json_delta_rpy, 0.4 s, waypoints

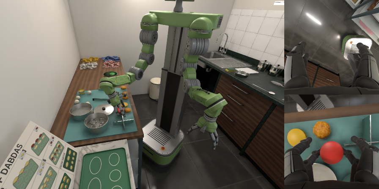R 474 -97 40, -28 22 -94, 62 78 0, 102, tips 18 -59 147, 18 59 147, -18 30 147, -18 -30 147. L 343 454 83, 0 0 -100, 0 -100 0, 126, tips 18 74 147, 18 -74 147, -18 -74 147, -18 74 147. Base. Camera 975 544 708, -63 -56 -54, -68 74 3

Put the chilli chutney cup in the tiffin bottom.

{"right": {"position": {"x": -3.6, "y": -9.9, "z": 20.3}, "rotation": {"roll": 0.4, "pitch": 0.4, "yaw": -1.0}, "thumb": {"thumb_x": -0.4, "thumb_y": 0.2, "thumb_z": 0.3}, "index": {"index_x": 0.0, "index_y": -0.3, "index_z": 0.1}, "middle": {"middle_x": 0.0, "middle_y": -19.0, "middle_z": -4.9}, "ring": {"ring_x": 0.0, "ring_y": 18.8, "ring_z": -4.9}}, "left": {"position": {"x": -0.1, "y": 0.0, "z": 0.1}, "rotation": {"roll": 0.0, "pitch": 0.1, "yaw": 0.0}}, "base": {"forward": 0.1, "left": 0.1, "turn_left": 0.0}}
